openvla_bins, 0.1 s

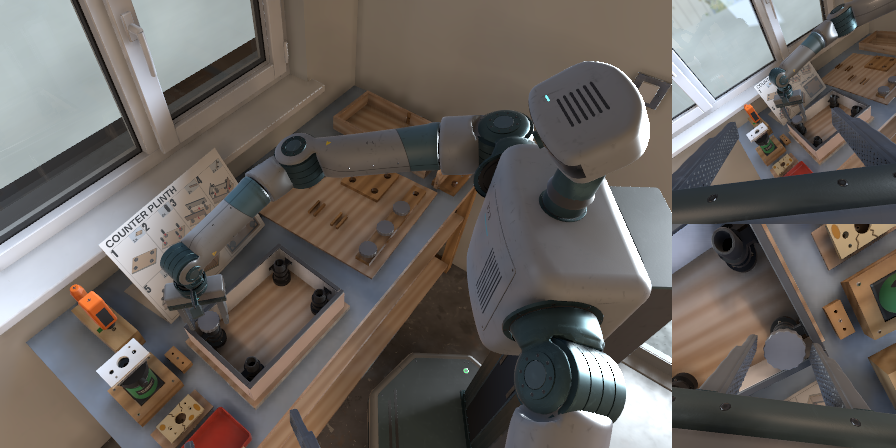R -319 243 1182, 0 62 78, -98 16 -13, 72. L -118 281 618, -41 -39 83, 91 -14 38, 128. Base. Camera 1205, 0 -62 -78

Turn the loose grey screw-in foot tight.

128 128 128 127 101 94 144 128 128 128 128 128 128 255 128 128 128
